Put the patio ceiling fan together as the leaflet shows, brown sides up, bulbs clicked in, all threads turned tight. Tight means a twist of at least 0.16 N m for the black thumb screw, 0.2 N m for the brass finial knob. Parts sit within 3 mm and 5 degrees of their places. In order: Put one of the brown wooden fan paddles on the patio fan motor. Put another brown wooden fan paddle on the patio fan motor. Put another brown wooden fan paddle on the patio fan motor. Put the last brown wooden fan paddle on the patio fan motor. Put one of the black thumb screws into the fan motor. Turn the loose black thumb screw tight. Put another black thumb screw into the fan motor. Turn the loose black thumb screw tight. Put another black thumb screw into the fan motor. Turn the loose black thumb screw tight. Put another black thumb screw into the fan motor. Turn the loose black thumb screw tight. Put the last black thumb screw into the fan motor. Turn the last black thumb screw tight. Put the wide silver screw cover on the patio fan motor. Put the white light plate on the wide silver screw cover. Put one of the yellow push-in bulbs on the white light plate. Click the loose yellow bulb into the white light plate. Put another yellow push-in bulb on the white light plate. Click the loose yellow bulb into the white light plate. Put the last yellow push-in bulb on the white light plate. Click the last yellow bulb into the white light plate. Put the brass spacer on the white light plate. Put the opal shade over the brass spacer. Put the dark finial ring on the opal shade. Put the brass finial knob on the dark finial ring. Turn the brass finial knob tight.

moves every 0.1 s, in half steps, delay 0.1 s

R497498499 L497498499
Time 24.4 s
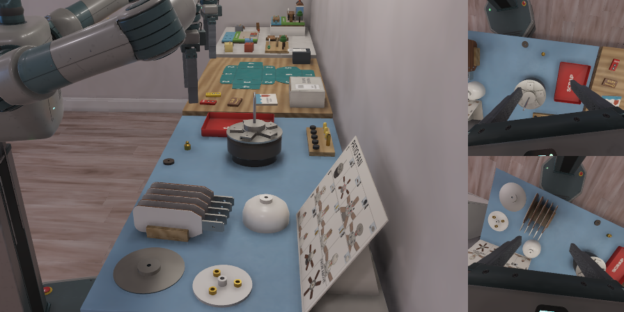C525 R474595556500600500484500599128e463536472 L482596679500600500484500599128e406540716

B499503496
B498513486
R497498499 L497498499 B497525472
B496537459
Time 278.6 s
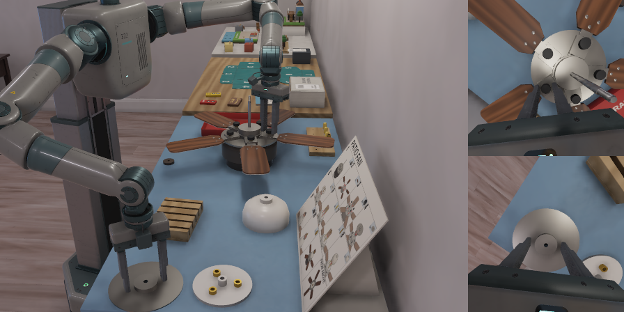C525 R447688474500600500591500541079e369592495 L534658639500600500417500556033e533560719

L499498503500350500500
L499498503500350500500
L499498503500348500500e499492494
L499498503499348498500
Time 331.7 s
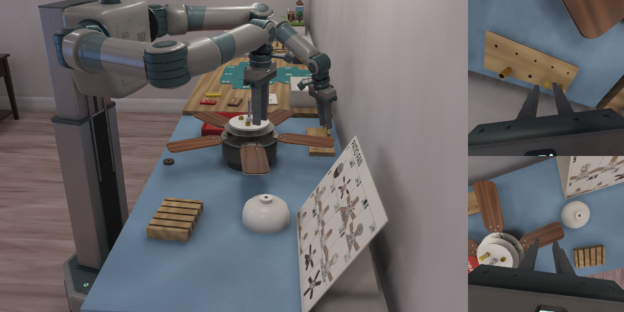C525 R523628586500600500450500413035e462566525 L598677695519598509459500591034e529575744

hold
L497502499
hold
hold
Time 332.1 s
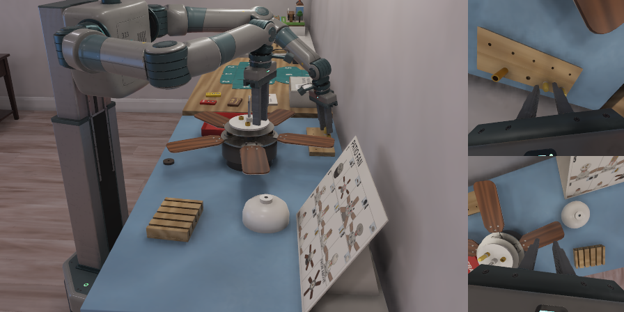C525 R523628586500600500450500413035e462566525 L598681695519598509459500591034e529578743

L497498499500500500466
hold
hold
hold
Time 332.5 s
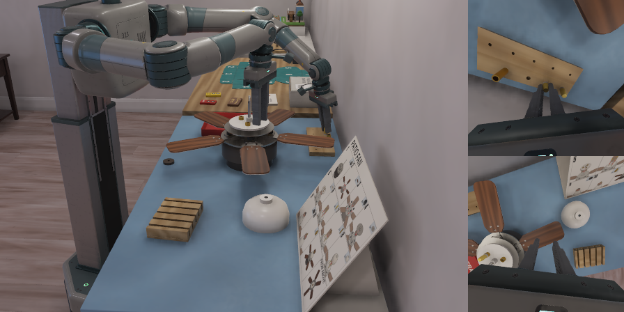C525 R523628586500600500450500413035e462566525 L598681695519598509459500591014e529578743

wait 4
L498494501
L498486501
L497480499
L497478499
L497482499
hold
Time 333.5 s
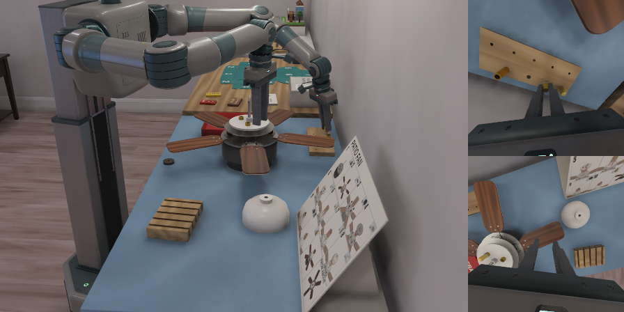C525 R523628586500600500450500413035e462566525 L598679695519598508459500591014e529577743

L495478498
L489452496
L486420493500498500500
L483396492
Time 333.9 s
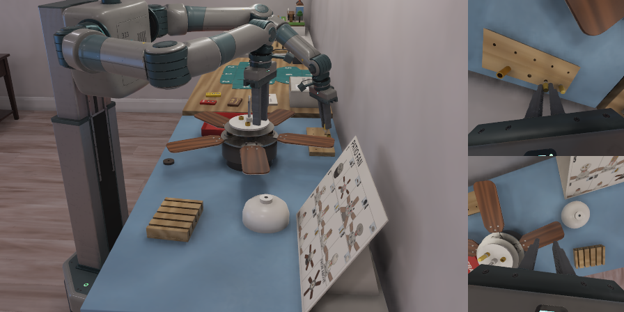C525 R523628586500600500450500413035e462566525 L598676695519598508459500591014e529575744

L465386486500486500500
L435382471500468500500e495432504
L404388457501450502500e496430495
L380398446501434502500e499434483
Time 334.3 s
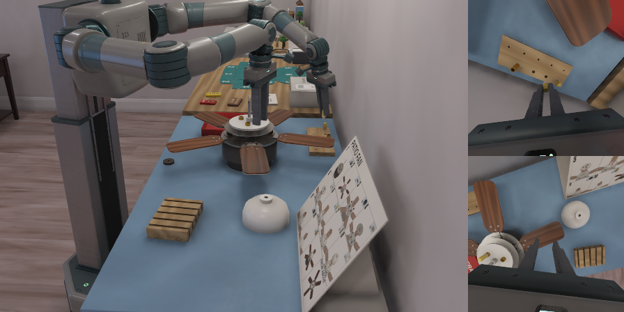C525 R523628586500600500450500413035e462566525 L593659693519598509453501588014e528565748

L363410439501424502500e501440473
L354420434501420502500e503444463
L350428431501416502500
L348434430501414502500
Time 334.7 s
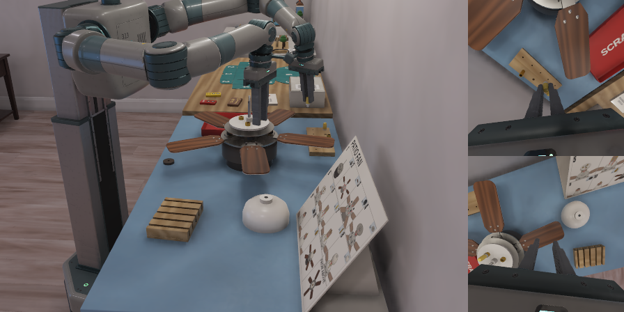C525 R523628586500600500450500413035e462566525 L573643683514598516423501563014e527554746

L345438429501414502500
L342444426501412502500
L341448425499412503500e504456434
L338456424499410503500e503456430
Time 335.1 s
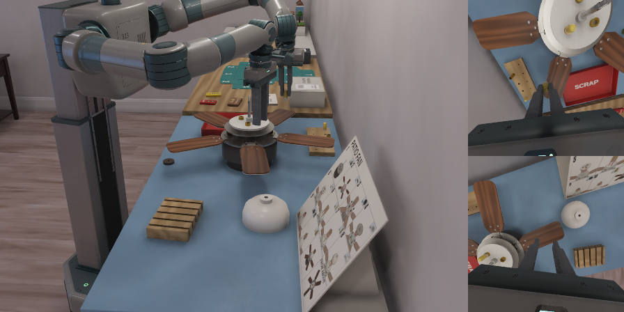C525 R523628586500600500450500413035e462566525 L549633671505598520402501521014e528547738

L337464422499410503500e502460424
L337478422499410503500e501466422
L354496429501418502500
L386520445499436503500
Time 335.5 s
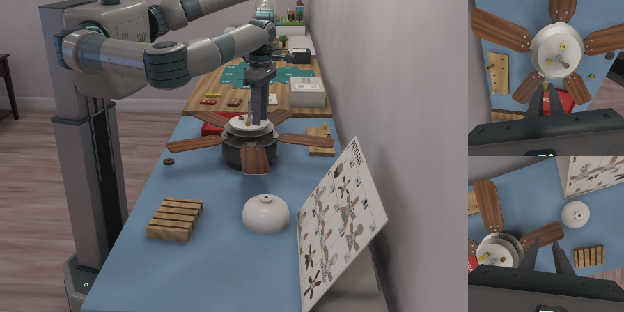C525 R522628586500600500450500413035e462566525 L524627658495598520404501471014e528539727

L423528463499458503500
L458522480499476503500
hold
hold
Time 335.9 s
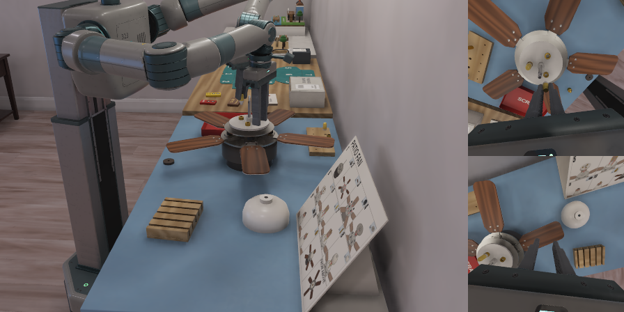C525 R522628585500600500450501413035e462566525 L509630651489598518417501445014e528538719

hold
L498500501
hold
hold
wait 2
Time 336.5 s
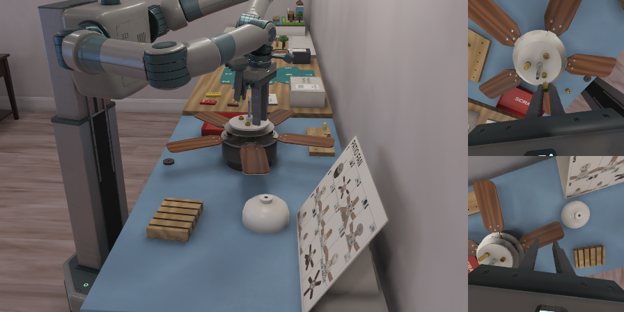C525 R523628586500600500450501413035e462566525 L508631651488598517418500443014e529539719

L499500503
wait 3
L500516500
L503532501
L504540500
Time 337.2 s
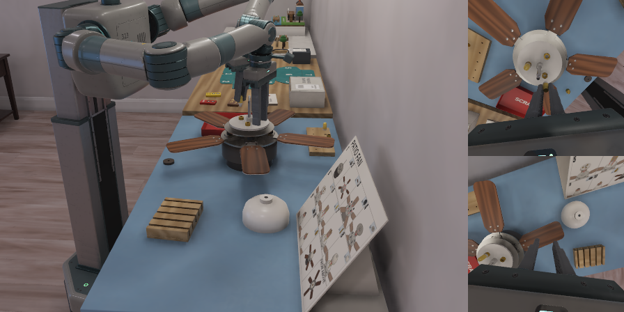C525 R522628586500600500450501413035e462566525 L509632651488598517418500443014e529539719

L502536499
L500532500
L498530501
L496530502
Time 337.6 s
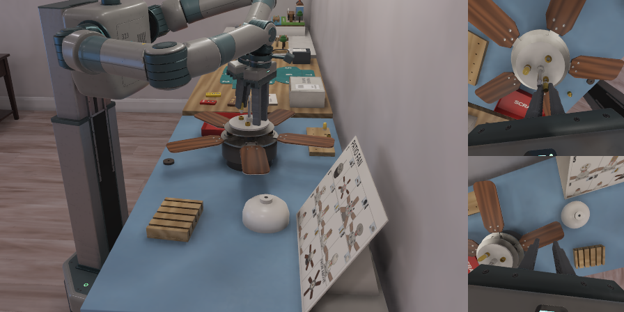C525 R523628586500600500450501413035e462566525 L509638651488598517418500443014e530543718

L498528501
L498520501
hold
hold
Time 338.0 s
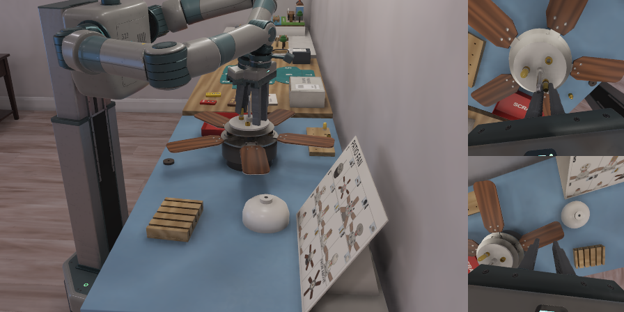C525 R523628586500600500450501413035e462566525 L509643651488598517418500443014e531546717

hold
hold
L498498501500500500520
hold
hold
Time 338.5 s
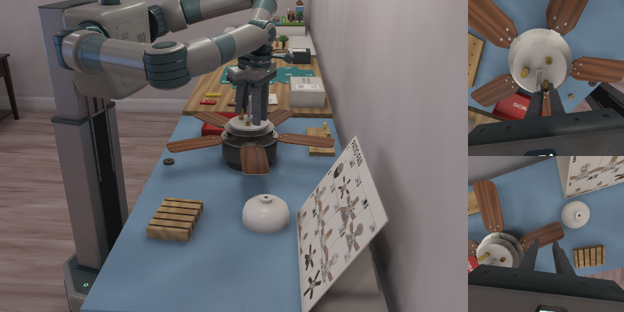C525 R522628586500600500450501413035e462566525 L509643651488598517418500443029e531547717

hold
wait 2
L499484498
L502458495
L503438492496494495500e489460510
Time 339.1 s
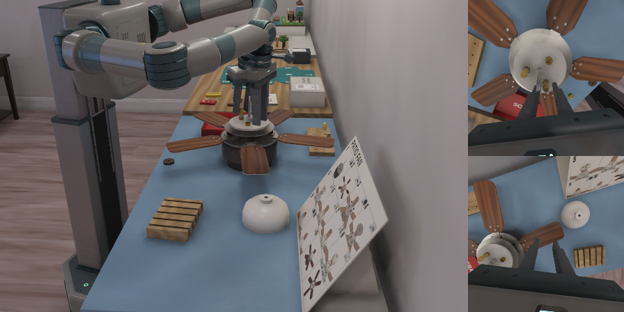C525 R523628586500600500450501413035e462566525 L510642651488598517418500443034e531546717

L501432493487484491500e484454532
L499444498480472485500
L496462502475462479500
L497480504477464480500
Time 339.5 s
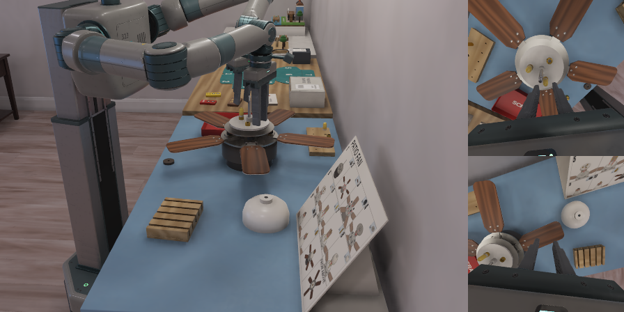C525 R522628585500600501450501413035e462566525 L510632650493599509424500435034e529539722

L497490504485476487500
L498496501
hold
hold
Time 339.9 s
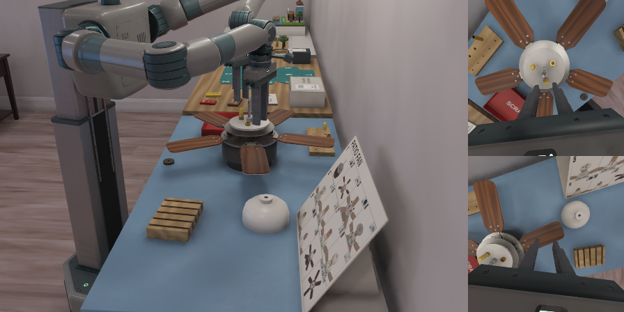C525 R522628586500600500450500413035e462566525 L510631650499600500433500426034e527537729

hold
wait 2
L496518502499500498500
L496538502
L496550502
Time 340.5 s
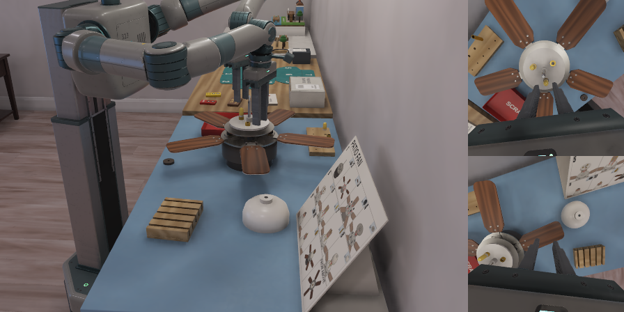C525 R522628586500600500450501413035e462566525 L510632650500600500433500426034e527537729

L498548501
L498544501
L496538502e508522489
L498526501
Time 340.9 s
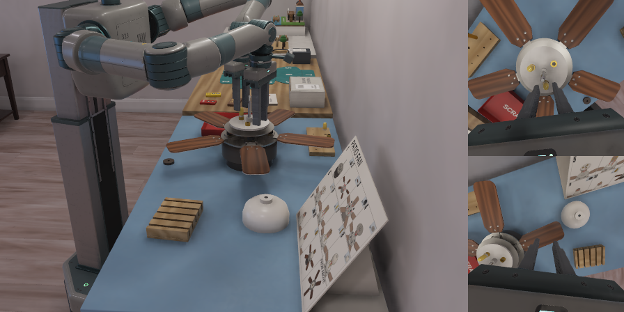C525 R523628586500600500450500413035e462566525 L510640650500600500433500426034e529542727

L498514501
hold
hold
hold
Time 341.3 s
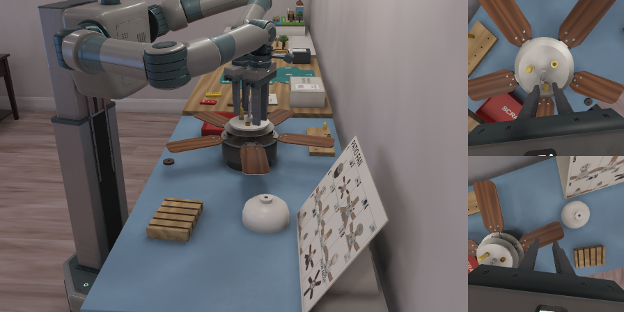C525 R522628586500600500450501413035e462566525 L510643650500600500433500426034e529544726

L498498501500500500466
hold
hold
hold
hold
L498500501
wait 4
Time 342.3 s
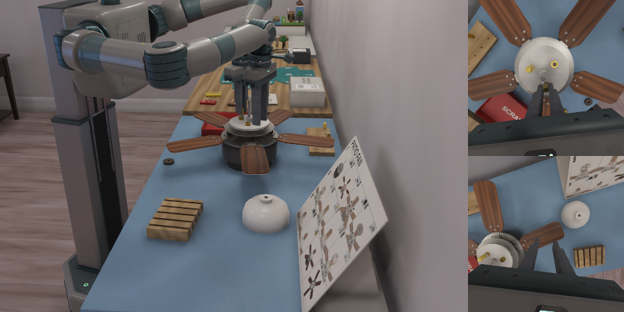C525 R522628586500600500450501413035e462566525 L510643650500600500433500426014e529544726

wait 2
L497506499
L497512499
L498518501
L498524501
L498528501500500500500
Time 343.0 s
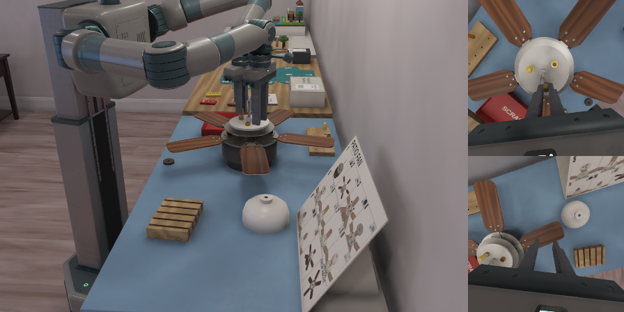C525 R522627586500600500450501413035e462566525 L510643650501600500433500426014e529544726

L498532501
L498532501
L498530501
L498520501
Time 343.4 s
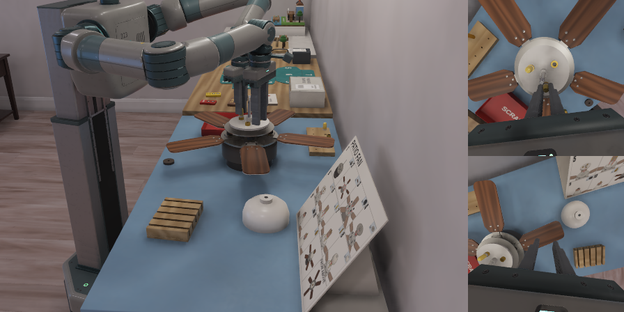C525 R522628586500600500450501413035e462566526 L510644650501600500433501426015e530544726

L498508501
L498500501
L498492501
L498488501
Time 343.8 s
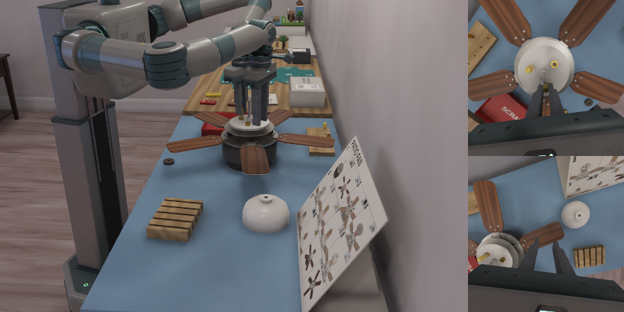C525 R523628586500600500450500413035e462567526 L510644650500600500433500426014e530545726

hold
L496488502
hold
hold
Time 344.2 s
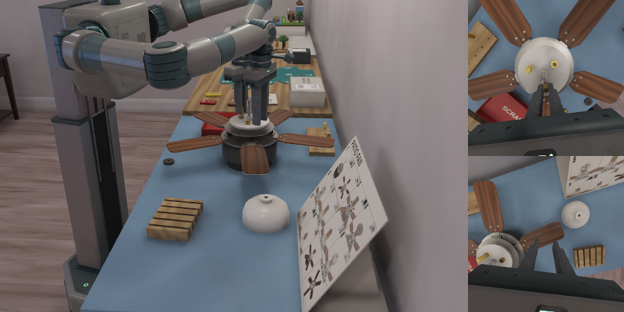C525 R522628586500600500450501413035e462566525 L510643650500600500433500426014e529544726

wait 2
L497502499
L497506499
L497508499
L498506501500500500520
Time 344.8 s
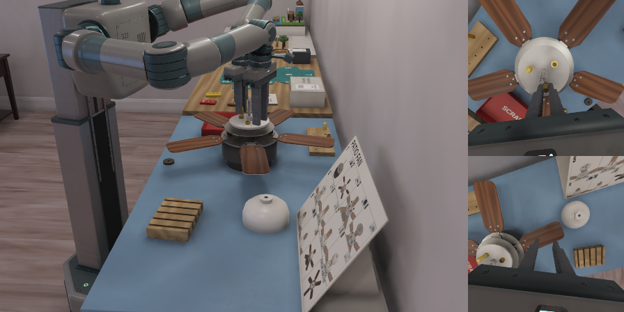C525 R522628586500600500450501413035e462566525 L510643650500600500433500426014e529544726

hold
hold
hold
hold
hold
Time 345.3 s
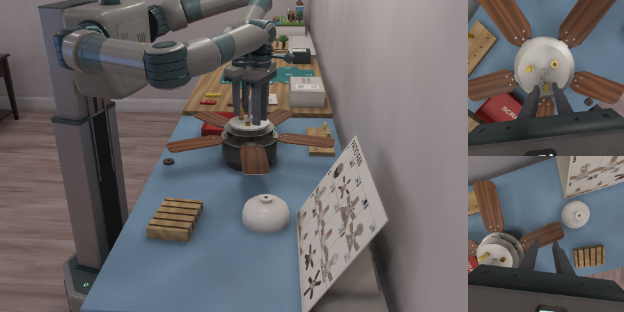C525 R522628586500600500450501413035e462566525 L510644650500600500433500426034e530545726

L498494501
L498468501
L498438501e487460510
L498410501e481444516
L499396503500502500500e476440520
